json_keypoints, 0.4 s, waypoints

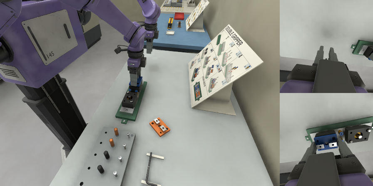R 418 90 85, -1 -1 -100, 4 -100 1, 71. L 429 342 122, 0 0 -100, 0 -100 0, 21. Base. Camera 580 -408 471, -20 71 -68, 96 27 0
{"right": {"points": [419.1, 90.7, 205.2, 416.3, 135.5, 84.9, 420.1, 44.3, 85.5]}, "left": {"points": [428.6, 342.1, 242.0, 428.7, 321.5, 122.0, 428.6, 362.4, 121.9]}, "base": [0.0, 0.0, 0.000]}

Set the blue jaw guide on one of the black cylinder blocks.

{"right": {"points": [418.9, 90.6, 200.9, 416.5, 130.6, 80.6, 419.8, 49.3, 81.1]}, "left": {"points": [428.4, 342.0, 242.1, 428.5, 321.4, 122.1, 428.4, 362.3, 122.1]}}
